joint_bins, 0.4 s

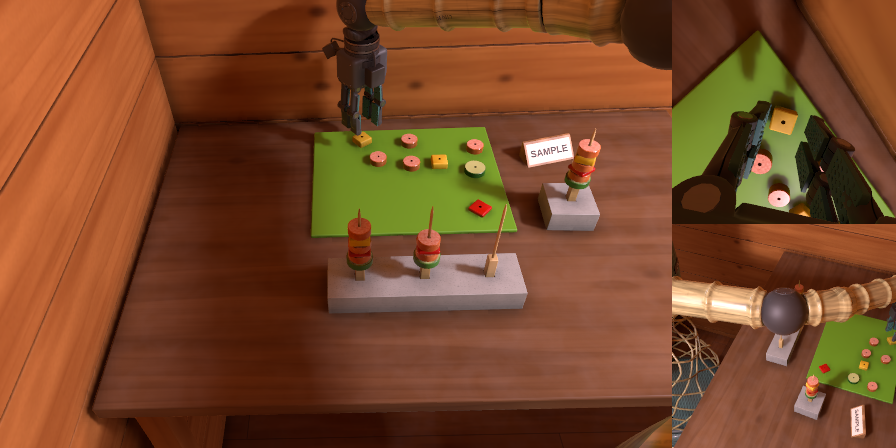R joints 98 22 64 57 109 75 -163, 979 -171 70, 0 0 -100, 25 -97 0, 39. Torso joints 656. Base. Camera 128 192 725, 66 -23 -72, -36 -93 -4

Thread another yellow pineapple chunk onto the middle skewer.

121 127 127 126 125 121 128 88 128 128 128 128
